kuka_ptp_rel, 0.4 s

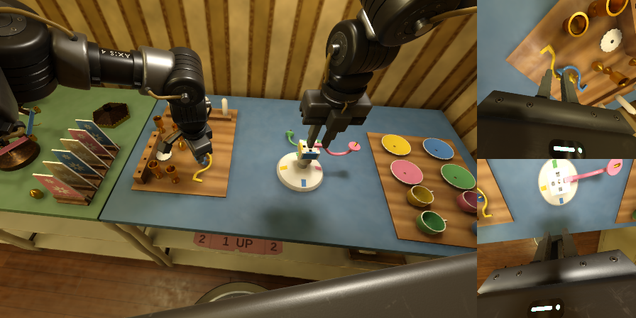R joints 127 35 -116 132 -68 20 13, 410 -236 1011, 0 0 -100, -17 -99 0, 22. L joints 101 1 -116 90 -66 4 112, 535 43 857, 11 5 -99, 91 39 12, 18. Torso joints 691. Base. Camera 123 -13 1378, 59 -9 -80, -16 -99 0

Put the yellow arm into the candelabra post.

R: PTP_REL {A1 0.09, A2 0.24, A3 0.00, A4 0.27, A5 0.01, A6 -0.07, A7 0.05}
L: PTP_REL {A1 -5.60, A2 -0.23, A3 -1.40, A4 -7.02, A5 2.73, A6 2.93, A7 -6.27}
